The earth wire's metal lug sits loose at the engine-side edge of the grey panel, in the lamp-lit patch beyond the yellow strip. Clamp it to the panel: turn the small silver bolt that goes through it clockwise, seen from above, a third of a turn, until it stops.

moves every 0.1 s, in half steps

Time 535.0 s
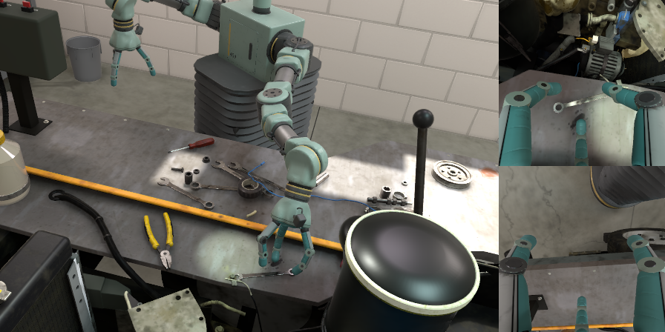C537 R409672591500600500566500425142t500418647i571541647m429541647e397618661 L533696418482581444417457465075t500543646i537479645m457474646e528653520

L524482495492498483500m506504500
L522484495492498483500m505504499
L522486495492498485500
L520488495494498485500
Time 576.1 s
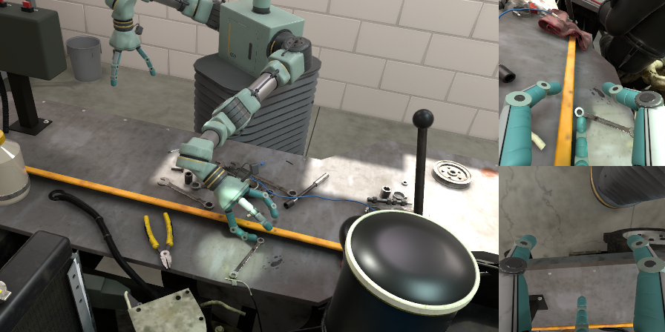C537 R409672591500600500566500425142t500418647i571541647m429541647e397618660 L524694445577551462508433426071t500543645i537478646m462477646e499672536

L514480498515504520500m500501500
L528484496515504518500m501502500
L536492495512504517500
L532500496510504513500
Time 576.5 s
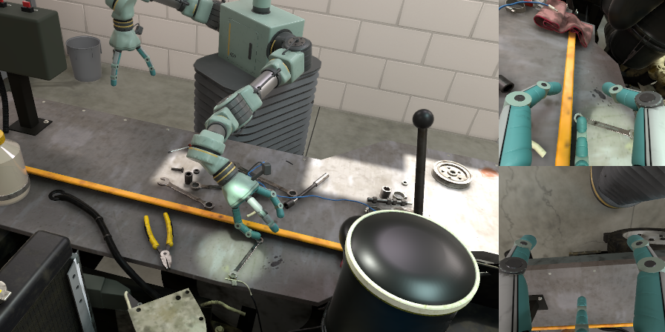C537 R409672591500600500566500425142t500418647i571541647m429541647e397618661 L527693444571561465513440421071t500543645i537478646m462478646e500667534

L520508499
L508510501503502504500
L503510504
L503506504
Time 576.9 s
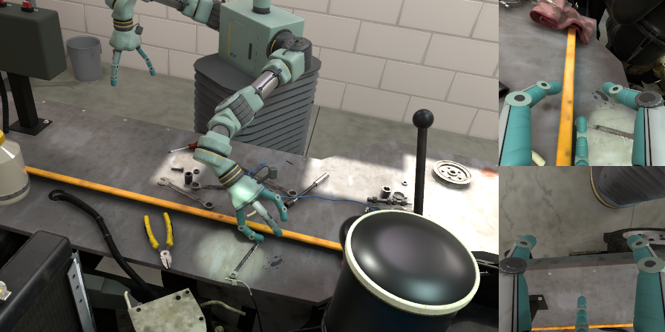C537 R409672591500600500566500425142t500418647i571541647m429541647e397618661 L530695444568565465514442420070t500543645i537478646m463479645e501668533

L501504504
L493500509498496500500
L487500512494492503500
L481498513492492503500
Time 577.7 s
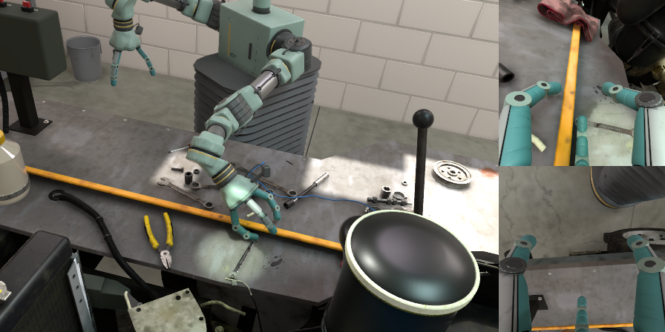C537 R409672591500600500566500425142t500418647i571541647m429541647e397618661 L526696445569564466519439423068t500543645i537478646m465480645e500668534

Lm496497501
hold
Lm496496501
Lm495496501
hold
L503496504
L503490504m495496501
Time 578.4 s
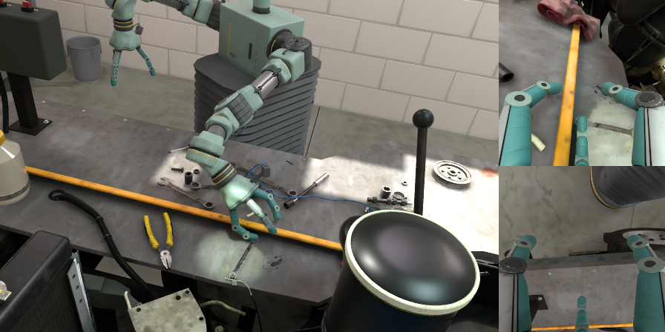C537 R409672591500600500566500425142t500418647i571541647m429541647e397618661 L526696445569564466519439423069t500543645i537478646m464479645e501667533

L503484504m494496501
L501480504
L495480505500500498500
L483482508497500492500m501501500
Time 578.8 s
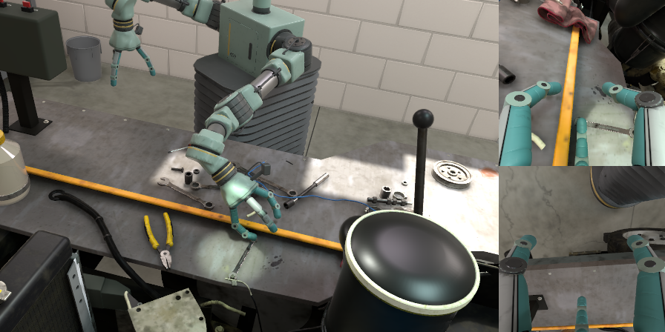C537 R409672591500600500566500425142t500418647i571541647m429541647e397618661 L526694445569564466519439423073t500543645i537478646m459476646e500666533

L471490512494502487500m504502499
L464498515494502483500
L466506515491502481500m503502499
L476510513491500481500
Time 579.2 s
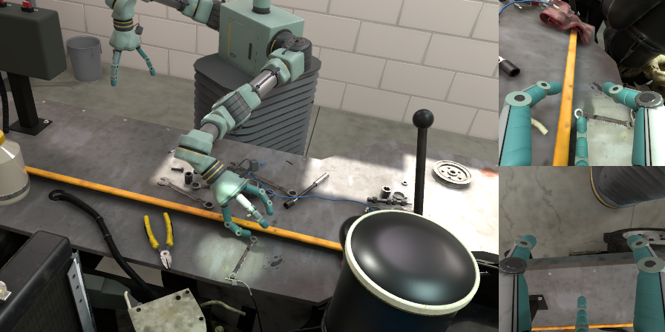C537 R409672591500600500566500425142t500418647i571541647m429541647e397618661 L521693446573558464514436424071t500543645i537478646m462478645e499667535

L487514510494500485500
L499512506
L507506505
L507502505
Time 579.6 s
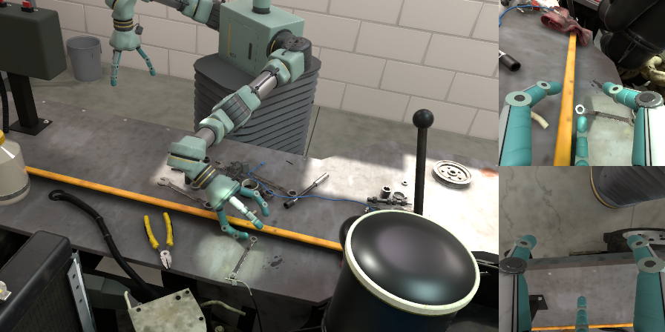C537 R409672591500600500566500425142t500418647i571541647m429541647e397618661 L519695447578550462508433427070t500543645i537478646m463479645e499669535

hold
hold
L506500503m499498501
L510500503
L516500502
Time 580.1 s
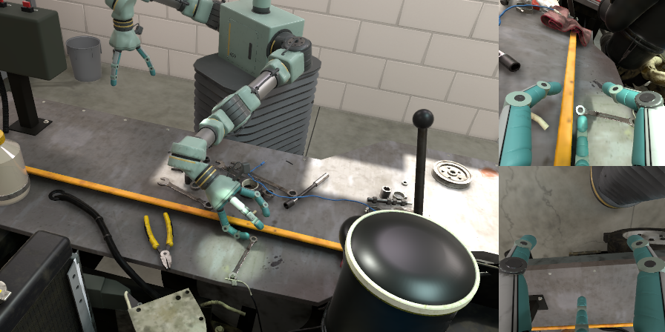C537 R409672591500600500566500425142t500418647i571541647m429541647e397618661 L519695447578551462508433427069t500543645i537478646m464480645e499669535

L518500500500502498500m498497500
L518500498
L518500496501504496500m498497500
L518500496501502496500
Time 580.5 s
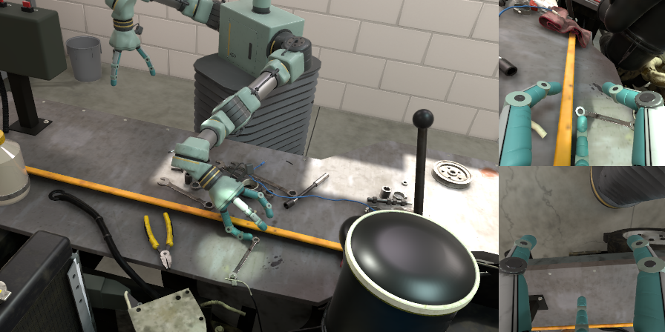C537 R409672591500600500566500425142t500418647i571541647m429541647e397618661 L521695446577550461507432427069t500543645i537478646m464480645e499670535

L518500498499500494500m498497501
hold
L512500500m497497501
hold
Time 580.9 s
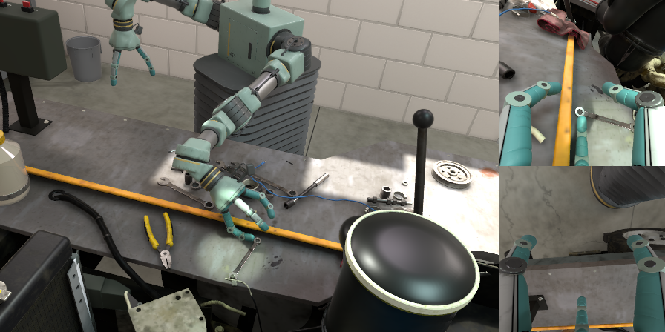C537 R409672591500600500566500425142t500418647i571541647m429541647e397618661 L522695445578549461506432427070t500543645i537478646m463478645e500671535

hold
hold
L518500500499498492500
L522498499497496490500
L528496496496496488500
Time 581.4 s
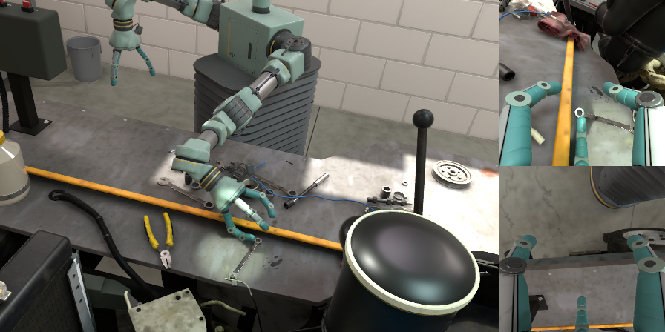C537 R409672592500600500566500425142t500418647i571541647m429541647e397618661 L523694445579547461505432427071t500543645i537478646m462477645e500670534

L530496496496496488500
L530498496497496490500
Lm500502501
Lm501504501
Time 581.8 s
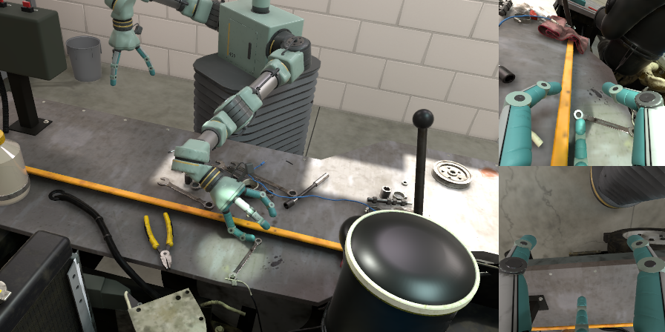C537 R409672592500600500566500425142t500418647i571541647m429541647e397618661 L523694445580546461504431428073t500543645i537478646m460474645e501670534

Lm502505501
L528504498m503506502
R504496499 L518504502m502504502
hold
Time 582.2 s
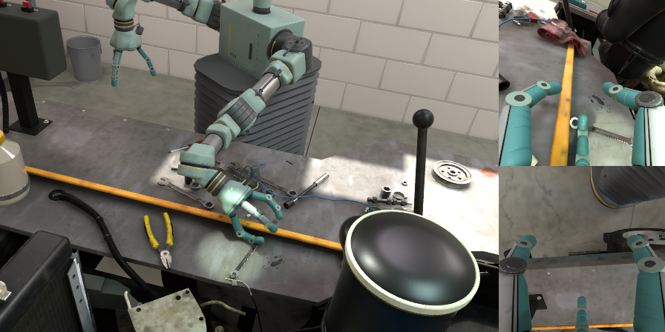C537 R410672591500600500567500425142t500418647i571541647m429541647e397618660 L527695444582544462504431428068t500543645i537478646m464482646e503670533

Lm499499501
R497498506 Lm498498500
L497496506m498497499
L501496506
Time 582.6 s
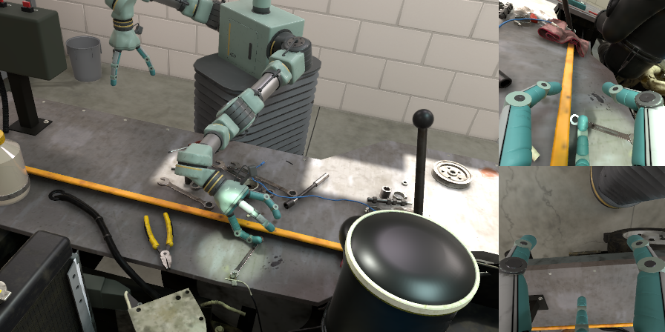C537 R409672591500600500566500425142t500418647i571541647m429541647e397618661 L526694444582543462503430428069t500543645i537478646m463480646e502670533

L507496505m498497499
hold
L506494503505502507500
L504488499512506517500m499497500
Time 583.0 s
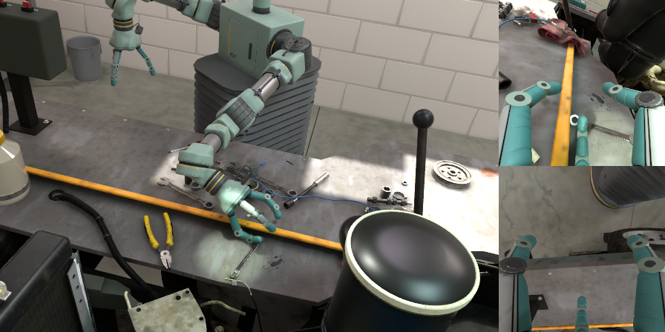C537 R409672591500600500566500425142t500418647i571541647m429541647e397618661 L526694444581544462504431428069t500543645i537478646m463480645e502671533

L508488497518508528500
L510492497520510532500m499499500
L512500498518508528500m500501500
L508504499513506520500
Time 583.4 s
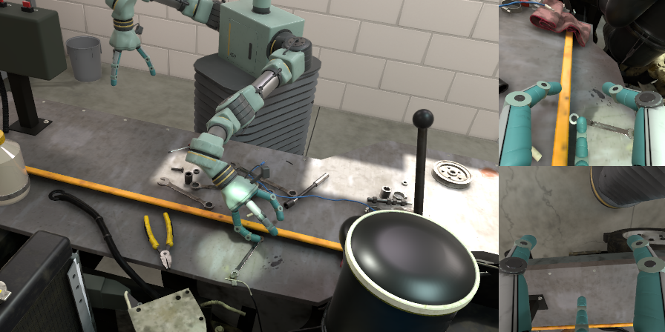C537 R409672591500600500566500425142t500418647i571541647m429541647e397618661 L527694443570561464511441420071t500543645i537478646m462478645e502667533

L506506501506504513500
hold
L497502506498498502500
L491500509496494501500
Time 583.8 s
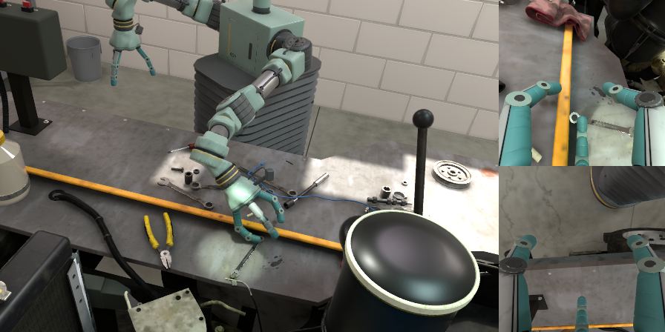C537 R409672591500600500566500425142t500418647i571541647m429541647e397618661 L527696443567565465513443419069t500543645i537478646m464480645e502666532

L487500510494492501500
L487498510494492501500
L491496505494494501500m499498501
L494496503494496501500m498498501
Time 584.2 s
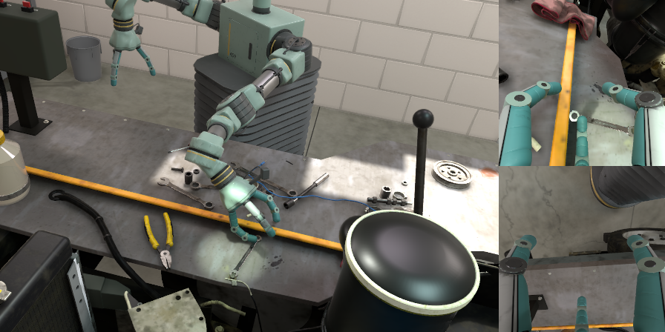C537 R409672591500600500566500425142t500418647i571541647m429541647e397618660 L525696443569564466517440422069t500543645i537478646m464479645e502665532

L498498500m498498501
L498498498
hold
hold
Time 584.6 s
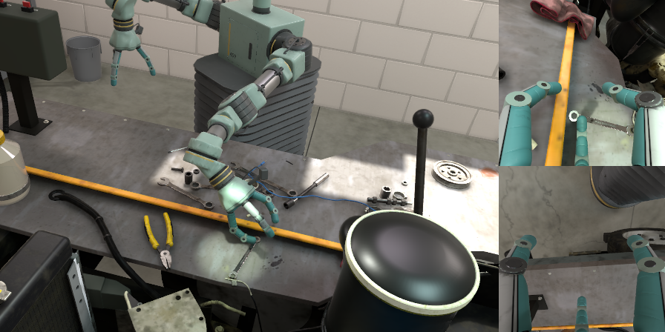C537 R409672591500600500566500425142t500418647i571541647m429541647e397618660 L524696442569564465517439423069t500543645i537478646m464479646e504664531

Lm497498500
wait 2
Lm496498501
L502498502
hold
L502496502m496498501
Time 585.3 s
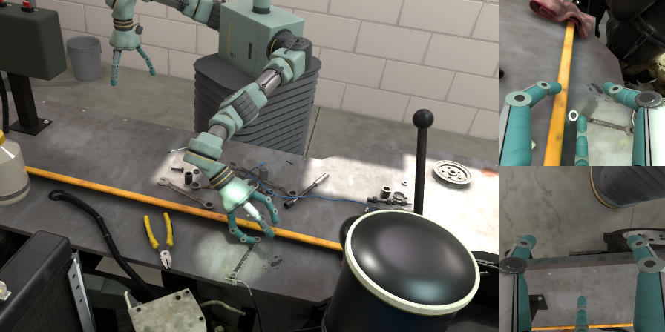C537 R409672591500600500566500425142t500418647i571541647m429541647e397618661 L524696442569564465517439423069t500543645i537478646m464479645e504663530

L503492504m495498501
L503486506
L501480506m496498500
L499478508
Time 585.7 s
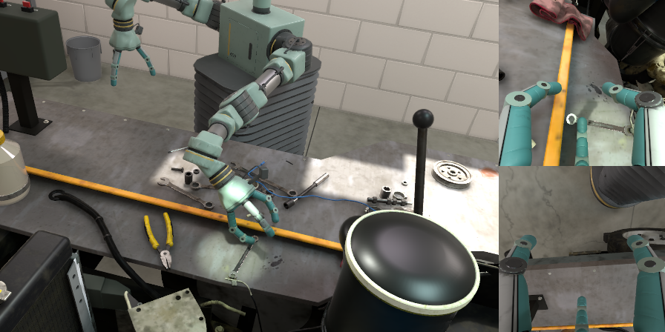C537 R409672591500600500566500425142t500418647i571541647m429541647e397618661 L524695442569564465517439423072t500543645i537478646m460477646e504662530

L494480513502502498500m501500499
L488486518503504496500m503501499
L483494522503504494500
L483502522503504494500m502501500
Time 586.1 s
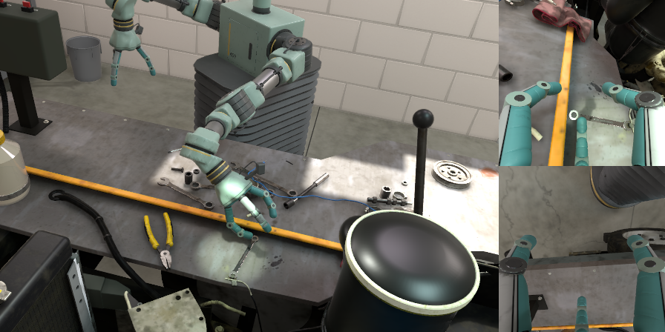C537 R409672591500600500566500425142t500418647i571541647m429541647e397618661 L522693444569563465515440421071t500543645i537478646m462478645e502663532

L487510520503504496500
L494514517502504498500
L500514512
L501512508
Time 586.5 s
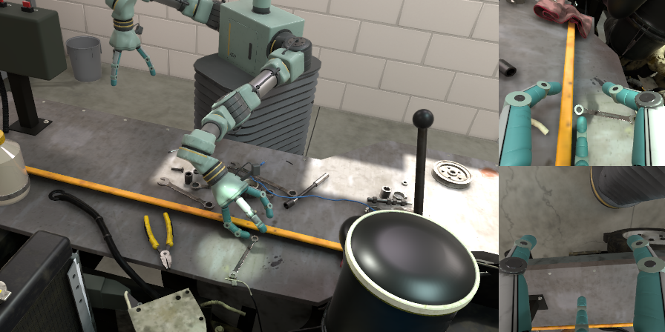C537 R409672591500600500566500425142t500418647i571541647m429541647e397618661 L521695446570562464512441420070t500543645i537478646m462478645e499666535

L503506506
L503502504500502500500
hold
L503498504
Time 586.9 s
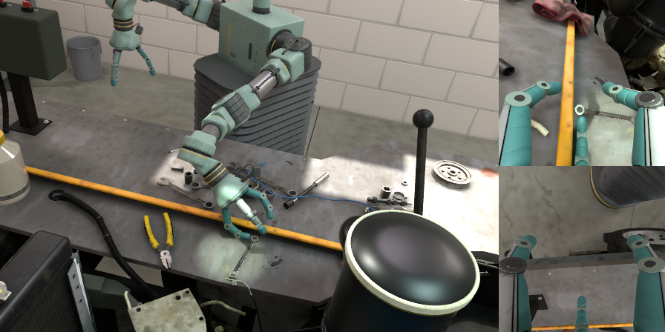C537 R409672591500600500566500425142t500418647i571541647m429541647e397618661 L521696446569562464511441420070t500543645i537478646m463478645e499668535

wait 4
L503498504
hold
hold
L504492503500498502500
L506486503501498504500
L514480502501498506500
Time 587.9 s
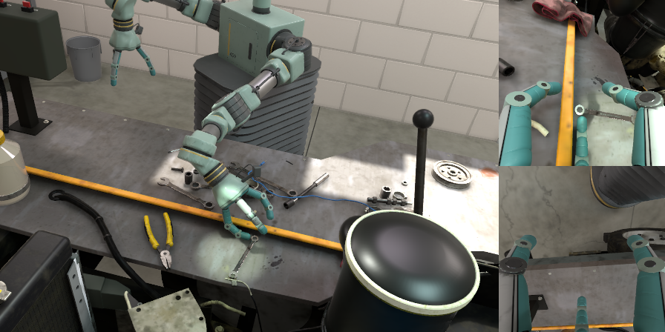C537 R409672591500600500566500425142t500418647i571541647m429541647e397618661 L521696446569563464512441420070t500543645i537478646m463479645e499667535

L523480503501500508500
L531486502501500508500
L533496502501502508500
L524506501
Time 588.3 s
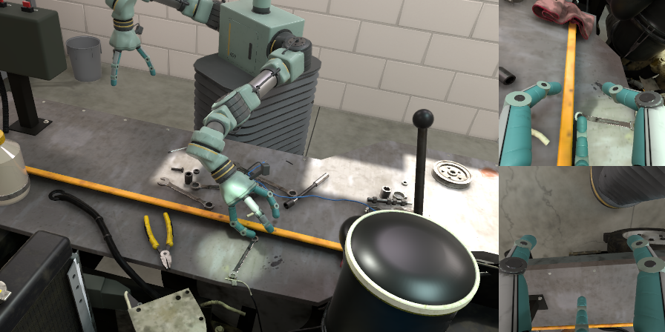C537 R409672591500600500566500425142t500418647i571541647m429541647e397618661 L524694445567566465515442420070t500543645i537478646m463479645e499667535

L514510502
L506506501
L502502502
L502500500
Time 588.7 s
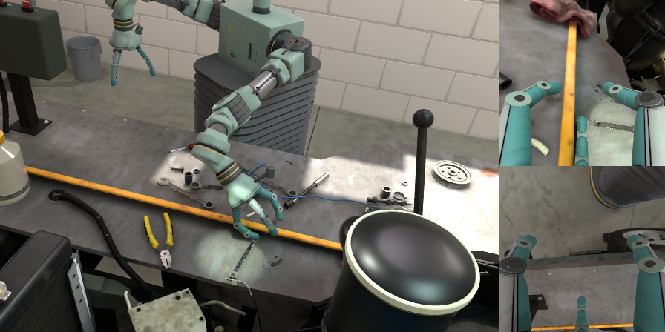C537 R409672591500600500566500425142t500418647i571541647m429541647e397618661 L527696445565567465515443419069t500543645i537478646m464479645e499668535

L502500498
L504498497
Lm498498501
Lm497498501
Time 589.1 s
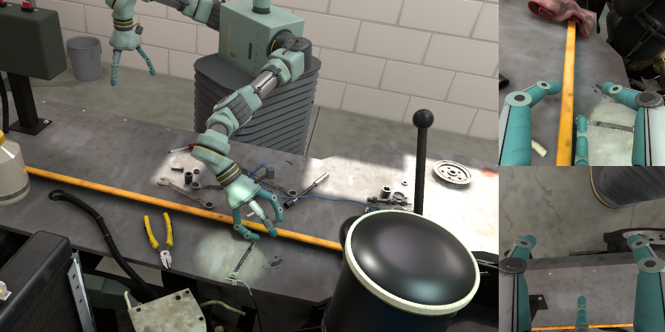C537 R409672591500600500566500425142t500418647i571541647m429541647e397618661 L527696444565567465515443419069t500543645i537478646m464480645e500668534

L502498502
hold
Lm496498501
hold
Lm495498501
hold
Lm495497501
L502498502500500498500m494497501
L504498501499500494500
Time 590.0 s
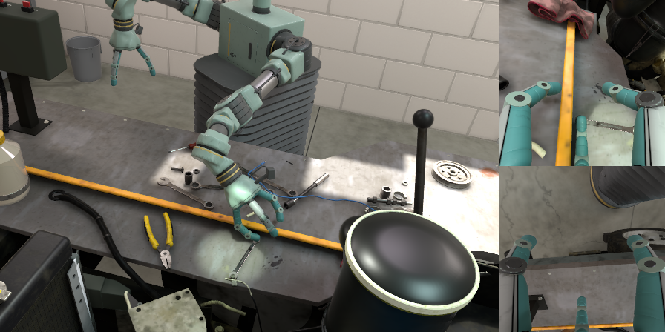C537 R409672591500600500566500425142t500418647i571541647m429541647e397618660 L527696444565567465515443419069t500543645i537478646m464479645e500667534

L508498499497500490500
L510500499496500488500
L512500498496500486500m494498500
L512502498496500486500
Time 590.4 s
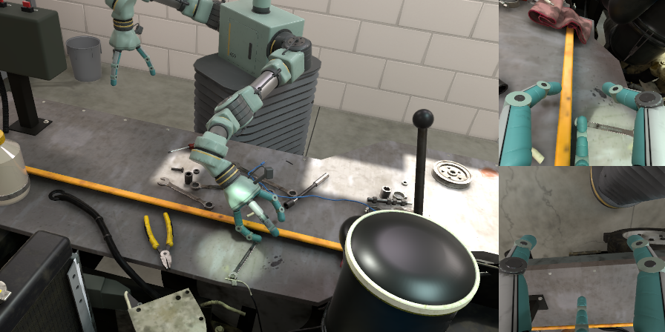C537 R409672591500600500566500425142t500418647i571541647m429541647e397618660 L528695443569562463511441420070t500543645i537478646m463479645e501668533

L514502498496500488500m494497501
L514502498496500488500
L514502498
Lm495495501
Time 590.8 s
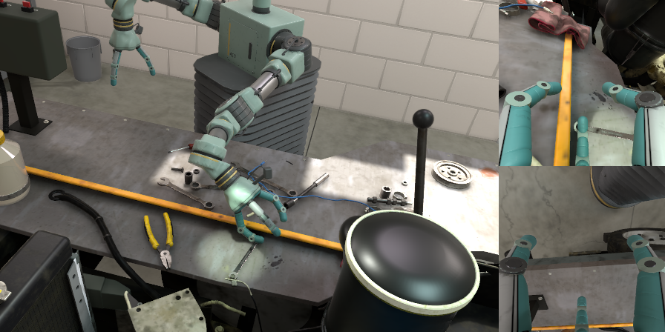C537 R409672591500600500566500425142t500418647i571541647m429541647e397618660 L529695443572558462508439421070t500543645i537478646m462480645e501670533

L508504501499498496500m495495501
hold
L508506501m497495501
hold
hold
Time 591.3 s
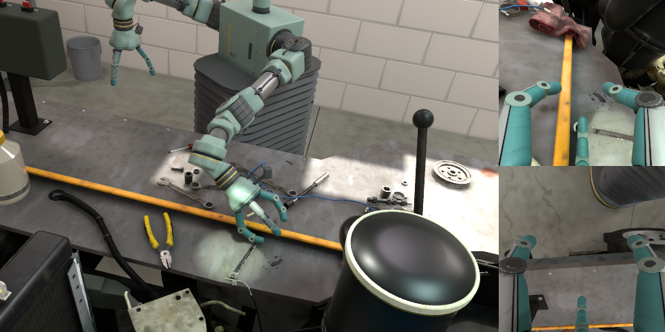C537 R409672591500600500566500425142t500418647i571541647m429541647e397618660 L529694443572558463509439422071t500543645i537478646m461479646e502669533

Lm498495501
hold
L506502501m499495500
L506496501502500498500
L506490501502500500500m499495500
L504484503503500504500
